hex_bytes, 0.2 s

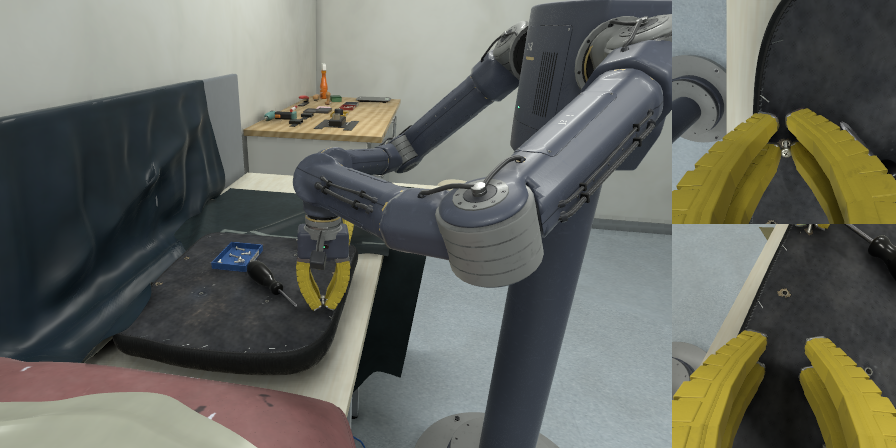R -3 468 954, 2 64 -77, -100 -2 -4, 31. L -20 477 734, 0 100 -5, -100 0 -4, 6. Camera 563, 0 39 92, 100 -1 0

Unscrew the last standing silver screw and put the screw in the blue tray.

800800800800800800BA87F47AD7FD83D7F529DFF8
